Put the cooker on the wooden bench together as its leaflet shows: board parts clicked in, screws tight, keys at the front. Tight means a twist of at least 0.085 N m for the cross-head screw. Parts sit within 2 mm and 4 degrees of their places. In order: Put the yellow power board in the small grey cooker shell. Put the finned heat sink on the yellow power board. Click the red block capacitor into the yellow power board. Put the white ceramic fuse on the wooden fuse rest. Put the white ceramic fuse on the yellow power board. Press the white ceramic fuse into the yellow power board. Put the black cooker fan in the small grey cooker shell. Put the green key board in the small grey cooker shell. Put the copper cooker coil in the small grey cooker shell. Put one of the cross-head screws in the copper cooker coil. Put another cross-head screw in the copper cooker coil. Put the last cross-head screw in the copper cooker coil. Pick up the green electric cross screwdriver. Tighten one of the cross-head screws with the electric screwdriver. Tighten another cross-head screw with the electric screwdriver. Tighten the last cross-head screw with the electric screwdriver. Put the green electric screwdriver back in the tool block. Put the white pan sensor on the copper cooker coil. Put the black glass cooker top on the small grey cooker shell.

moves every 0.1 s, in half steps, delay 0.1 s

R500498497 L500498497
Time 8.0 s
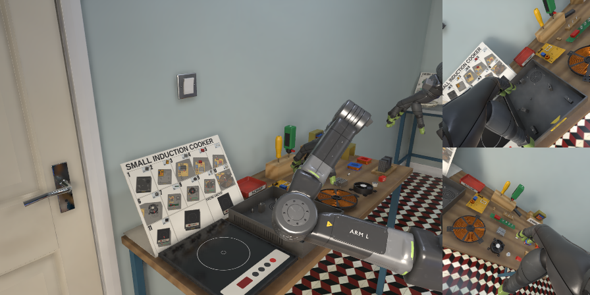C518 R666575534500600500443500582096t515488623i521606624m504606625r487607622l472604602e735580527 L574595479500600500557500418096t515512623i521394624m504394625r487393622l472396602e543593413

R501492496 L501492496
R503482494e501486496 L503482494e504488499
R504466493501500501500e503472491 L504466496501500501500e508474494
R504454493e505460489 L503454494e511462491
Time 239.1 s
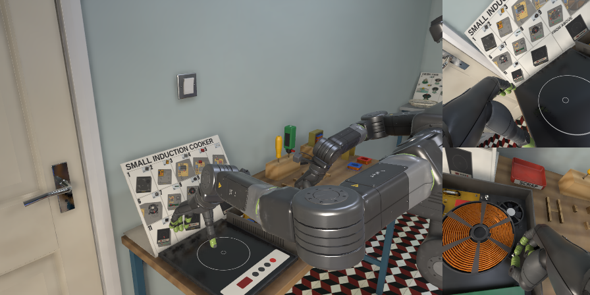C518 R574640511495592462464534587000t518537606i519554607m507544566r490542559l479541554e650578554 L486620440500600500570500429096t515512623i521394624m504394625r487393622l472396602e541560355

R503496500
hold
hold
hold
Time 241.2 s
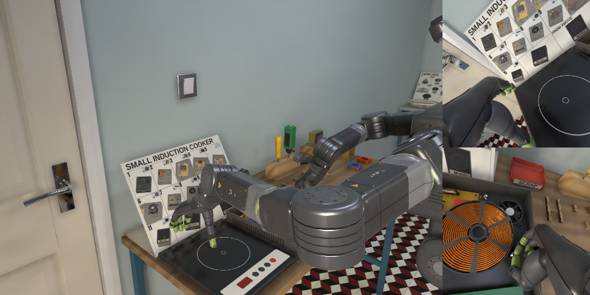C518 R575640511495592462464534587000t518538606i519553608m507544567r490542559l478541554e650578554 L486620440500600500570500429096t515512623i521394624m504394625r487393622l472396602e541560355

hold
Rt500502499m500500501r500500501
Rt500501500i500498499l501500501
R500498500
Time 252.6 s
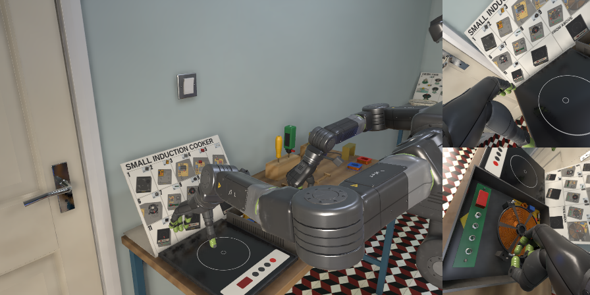C518 R572632512515596523408523467000t518535606i519554608m507544567r490541560l478540555e650570556 L486620440500600500570500429096t515512623i521394624m504394625r487393622l472396602e541560355

R506498500523528505500r500501499
R503496500521530504500m500500499
R503496500518532504500
R503498500517532505500
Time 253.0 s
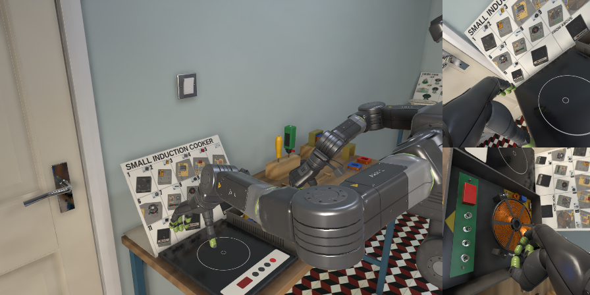C518 R573632512517592535403522490000t517535606i519554607m507544567r490542559l479541554e644569553 L486620440500600500570500429096t515512623i521394624m504394625r487393622l472396602e541560355

R504500499516532504500
R504500499513532501500
R504500501511534500500
R504500501510536501500e464502474
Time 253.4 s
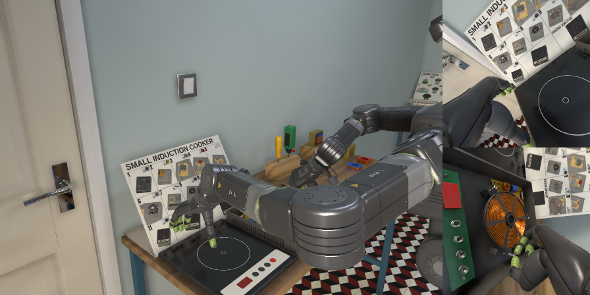C518 R573632512523589540403519515000t517535606i519554607m507544566r490542559l479541554e638571549 L486620440500600500570500429096t515512623i521394624m504394625r487393622l472396602e541560355

R503500500507536501500
R501500501506536500500
R501500501504536499500
R503502500503536500500
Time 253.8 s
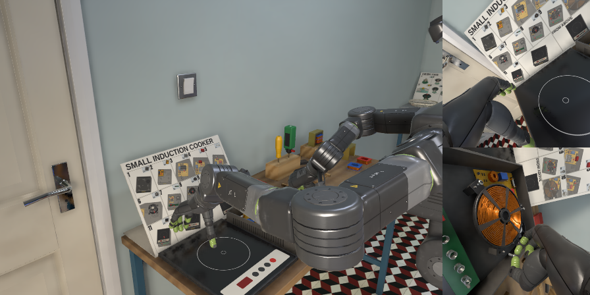C518 R574632513534587537411517543000t517535606i519554607m507544566r490542559l479541554e631573543 L486620440500600500570500429096t515512623i521394624m504394625r487393622l472396602e541560355

R503502500503536500500
R501502501501536499500e477498478
R501502501500536500500e476484479
R503502503500536500500e478480482
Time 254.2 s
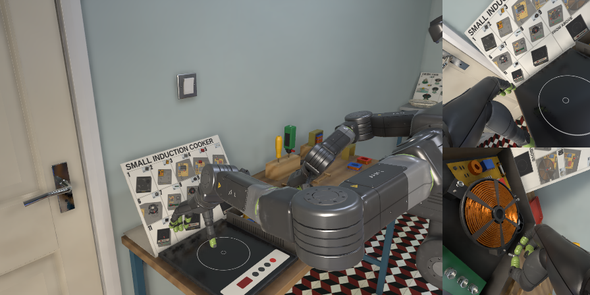C518 R574633512542586529423516562000t517535606i519554607m507544566r490542559l479541554e628574539 L486620440500600500570500429096t515512623i521394624m504394625r487393622l472396602e541560355

R503502503500536500500
R503504503500536500500
R504506501500536500500
R504508501500534500500
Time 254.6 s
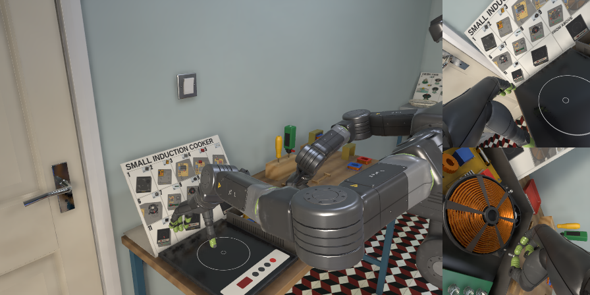C518 R575634512548586517442516580000t517535606i519554607m507544566r490542559l479541554e625573536 L486620440500600500570500429096t515512623i521394624m504394625r487393622l472396602e541560355

R503514500500528500500
R503518503500518500500
R503514500500508500500
R503504500
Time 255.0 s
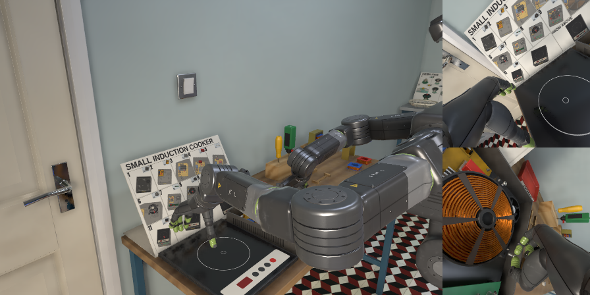C518 R575637512551586507459517590000t517535606i519554607m507544566r490542559l479541554e624577533 L486620440500600500570500429096t515512623i521394624m504394625r487393622l472396602e541560355

hold
hold
R504500501
R504502501
R504504501
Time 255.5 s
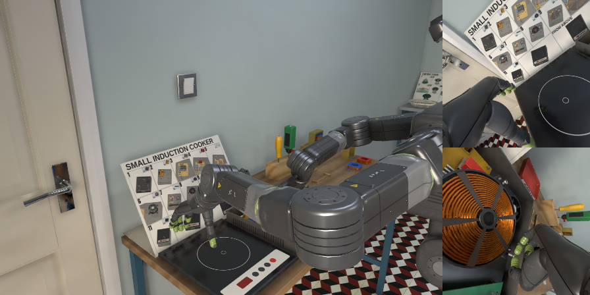C518 R575638512551586507459517590000t517535606i519554607m507544566r490542559l479541554e624578533 L486620440500600500570500429096t515512623i521394624m504394625r487393622l472396602e541560355

R501504501
hold
R503500500
hold
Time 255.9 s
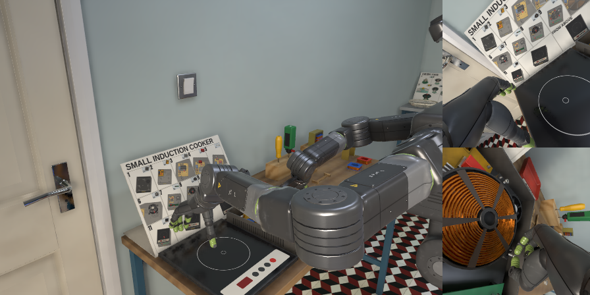C518 R575639512551586507459517590000t517535606i519554607m507544566r490542559l479541554e624578533 L486620440500600500570500429096t515512623i521394624m504394625r487393622l472396602e541560355

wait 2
R503500500
R501502499
hold
R503502500
hold
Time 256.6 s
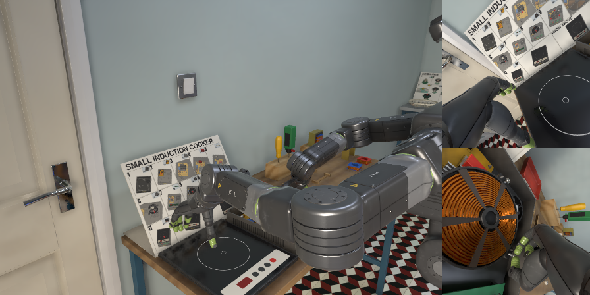C518 R575639512551586507459517590000t517535606i519554607m507544566r490542559l479541554e624579533 L486620440500600500570500429096t515512623i521394624m504394625r487393622l472396602e541560355

R503502500
hold
hold
hold
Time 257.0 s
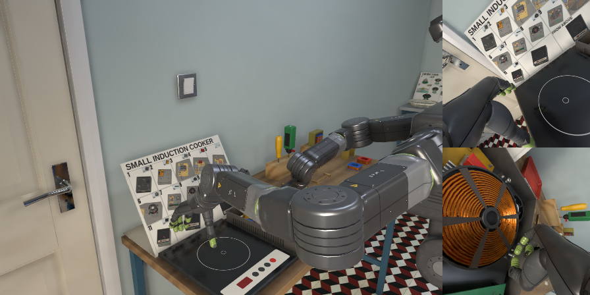C518 R575640512551586507459517590000t517535606i519554607m507544566r490542559l479541554e624579533 L486620440500600500570500429096t515512623i521394624m504394625r487393622l472396602e541560355

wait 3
R503500500
R503502500
hold
hold
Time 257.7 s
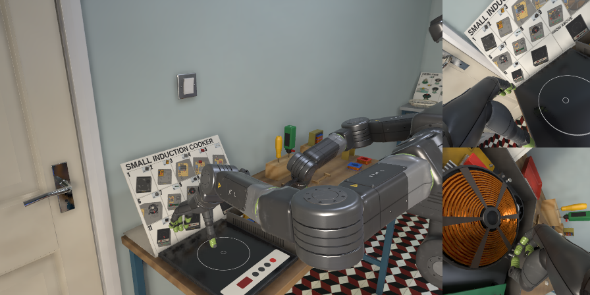C518 R575640512551586507459517590000t517535606i519554607m507544566r490542559l479541554e624579533 L486620440500600500570500429096t515512623i521394624m504394625r487393622l472396602e541560355

hold
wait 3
R503500500
hold
hold
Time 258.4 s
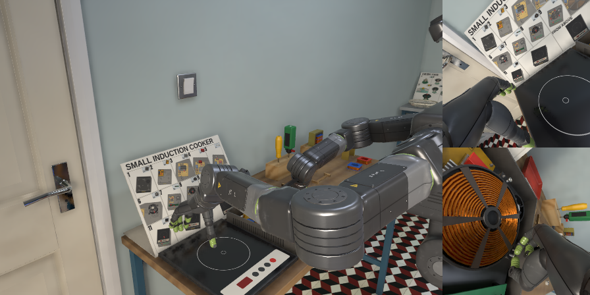C518 R575641512551586507459516590000t517535606i519554607m507544566r490542559l479541554e624579533 L486620440500600500570500429096t515512623i521394624m504394625r487393622l472396602e541560355

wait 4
Rt500501499i500498499
Rt500499500i500499500
Ri500501500
Rt500498500i500502500
Rt500497500i500503500
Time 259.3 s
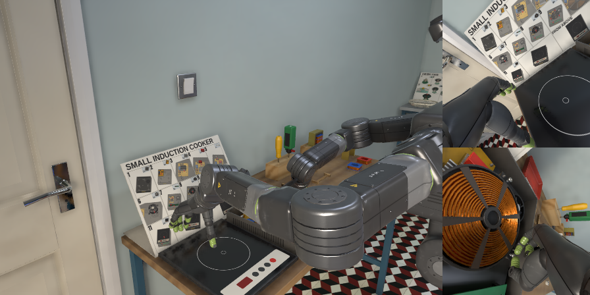C518 R575641512551586507459517590000t517535606i519555607m507544566r490542559l479541554e624579533 L486620440500600500570500429096t515512623i521394624m504394625r487393622l472396602e541560355

Rt500498500i499505500m500500502r500500502l500500502
Rt500500501m500500505l500498503
Rt500501500m500500506
R501490501m500500502r499500502l500498503e494488500
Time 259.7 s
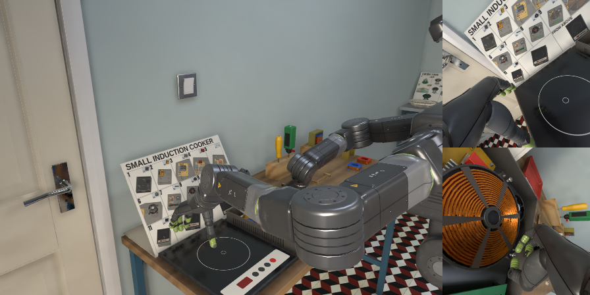C518 R576641512551586507459517590003t517533607i518560607m507543569r491542561l479540556e624579533 L486620440500600500570500429096t515512623i521394624m504394625r487393622l472396602e541560355

R501472501m500500502l500500502
R501456501m500500502r500500502
R503450500r500500502l500500502
R503462500m499500502r500500502e496476501
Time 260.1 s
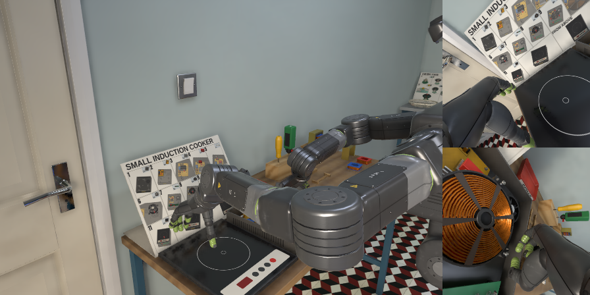C518 R575635512551586507459516590003t517534606i518560607m507543573r490542563l478539558e624576534 L486620440500600500570500429096t515512623i521394624m504394625r487393622l472396602e541560355

R503480500500502500500
R503494500m500500501r500499501
Rr500499501
hold
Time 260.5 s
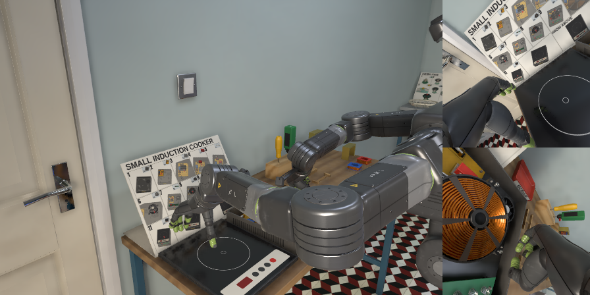C518 R576631512551586507460517590003t517534606i518560607m506543574r490541565l478539560e623573534 L486620440500600500570500429096t515512623i521394624m504394625r487393622l472396602e541560355

Rt500499502i500501503m500500501
Rt501493508i498510512m499501510
Rt501480517i499525518m498514535
Rt501465516i502538513m497543547
Rt499465509i506533504m499558538r500500501
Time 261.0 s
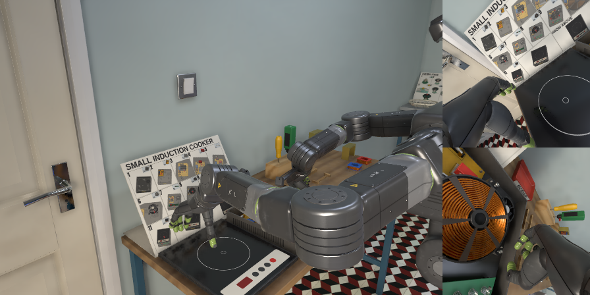C518 R576631512551586507460517590027t518521619i516579624m505548598r490541565l478539560e623573534 L486620440500600500570500429096t515512623i521394624m504394625r487393622l472396602e541560355

Rt498475501i506519499m501543517
Rt497488498i505507498m503523501
Rt498494498m502511499
Rt499497499
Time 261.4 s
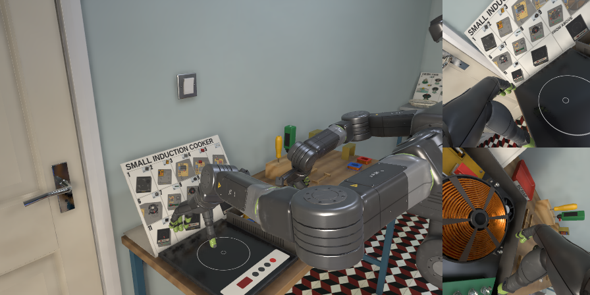C518 R575631512551586507460517590096t516490624i523603625m506601625r490541566l478539560e623573534 L486620440500600500570500429096t515512623i521394624m504394625r487393622l472396602e541560355

hold
hold
R503474500e496476501
R501448501e493450504
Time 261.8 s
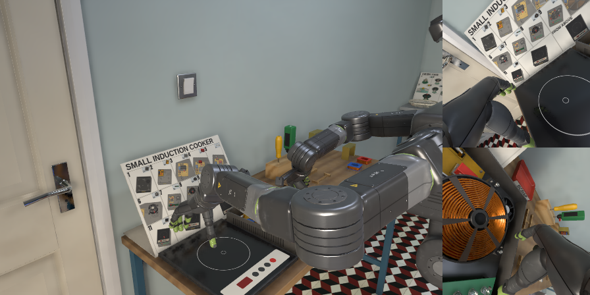C518 R576631512551586507460517590096t515487623i524601626m506607625r490541566l478539560e623573534 L486620440500600500570500429096t515512623i521394624m504394625r487393622l472396602e541560355

R501420501e492422506
R503406500e496410504
R503396500e496404499
R503392500t500501500m500499500e503400494
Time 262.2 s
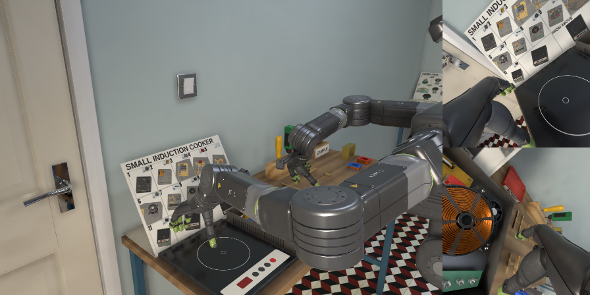C518 R575615512550586507460516590096t515487623i524601626m506607625r490541566l478539560e622560536 L486620440500600500570500429096t515512623i521394624m504394625r487393622l472396602e541560355

R503394506e505406491
R505394515499498501500t500502500i500503499m500498500e518406495
R508418541499496504500e537414511
R508432569497494509500t500503501i500502499m500497500e553410517
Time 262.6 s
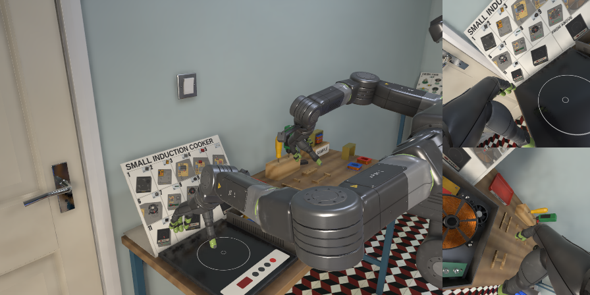C518 R576594514550586507459517590096t515489623i524602626m506605625r490541566l478539560e624540535 L486620440500600500570500429096t515512623i521394624m504394625r487393622l472396602e541560355

R512462592496492513500e566424527
R513482602495490514500t499504501i500500499m500497500e569456538
R513496604495490514500t500505501i500503499e567492548
R513498604497492514500t500508502i500502500m500497501r500500498l501501498e565508548
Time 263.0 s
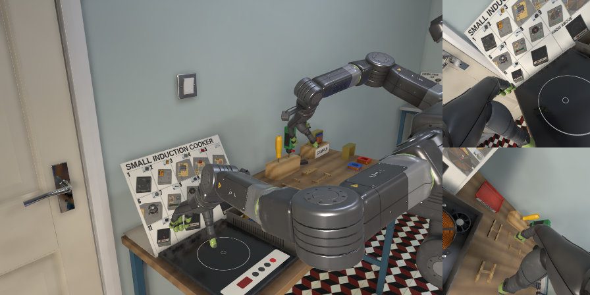C518 R577587536541591507451515586091t515494624i523598627m506602625r490541566l478539560e641525544 L486620440500600500570500429096t515512623i521394624m504394625r487393622l472396602e541560355

R513498604497492514500t500502500i500501499m500496500r500499500l501500500e563512544
R513496604496490516500t500502500m500495500e566512541
R513498604496490516500i500497499r500500501l500500501
R513498604496490516500t500503499i500497499m500496500
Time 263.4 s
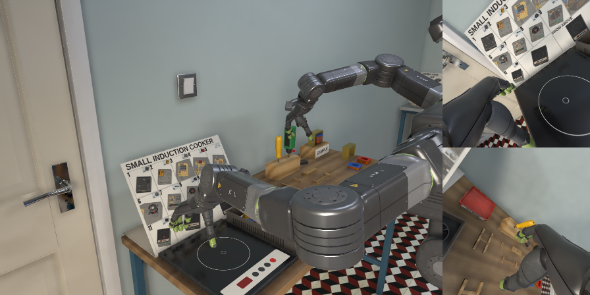C518 R578587555532594506445513583086t515497625i523599626m506597625r490540566l479539559e651527552 L486620440500600500570500429096t515512623i521394624m504394625r487393622l472396602e541560355

R513498604497492514500i500496500
R513498604497492514500t500502500i500499500
R513498604496490516500t500507501i500496501m500495500r500500497l500500498
R513498604496490516500t500504500i500495500r500499500l501500500e540520516
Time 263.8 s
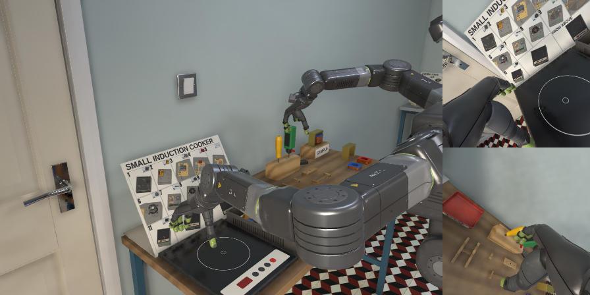C518 R579588576523597505439510579079t515500624i523595625m506594625r490540566l479539560e662532558 L486620440500600500570500429096t515512623i521394624m504394625r487393622l472396602e541560355

R513496607496492516500r500500501
R513498604496492516500t500502499i501497499m500496500l500500501
R513498604496490516500t500501500i501500500m500499500
R513498604497490514500t500506500i500498500m500497500r500500498l500500499
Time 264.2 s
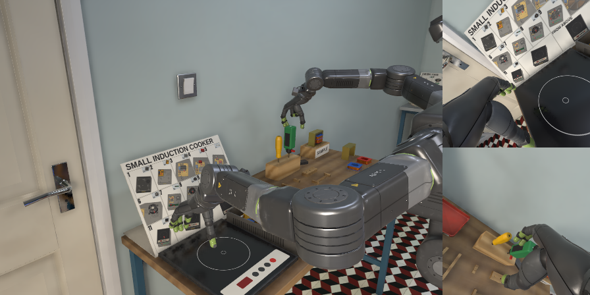C518 R581587600511599502432506574068t515505624i524590625m506588625r490540566l479539560e669539562 L486620440500600500570500429096t515512623i521394624m504394625r487393622l472396602e541560355

R513496604497492514500t500503500i500496500r500500499l501500500
R512500595497492514500t500503500i500498500
R510502576497492511500t500506500i500496500m500496500r500501498l500500498
R508506555499494510500t500502500i500499500m500499500r500500501l500500501
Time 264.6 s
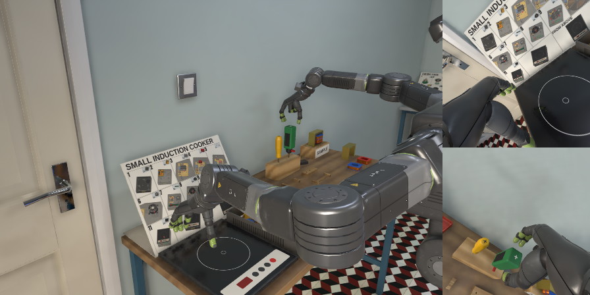C518 R582588618503600500428502570063t516509624i524587625m506587625r490540565l479539559e667544562 L486620440500600500570500429096t515512623i521394624m504394625r487393622l472396602e541560355

R505502530t500505500i500496500m500498500r500500499l500500499
Rt499497500i500499500r500500502l500500501
Rr500500501
R503498500l500500501
